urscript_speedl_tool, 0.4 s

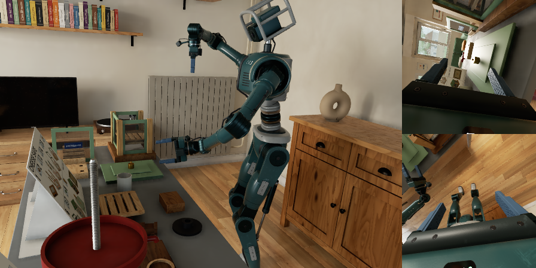R -38 134 1751, 0 100 0, -1 0 100, 110. L -164 496 1408, -98 18 -5, 17 98 6, 90. Base. Camera 593, 2 27 96, 100 -6 0

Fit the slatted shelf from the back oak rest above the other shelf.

speedl(in_tool([0.000, 0.000, 0.000, 0.00, 0.00, 0.00]), a=5) # right
rq_move(0) # right
speedl(in_tool([-0.233, -0.014, 0.007, -0.11, -0.06, -0.03]), a=5) # left
rq_move(47) # left
set_base([0.000, 0.000, 0.000])
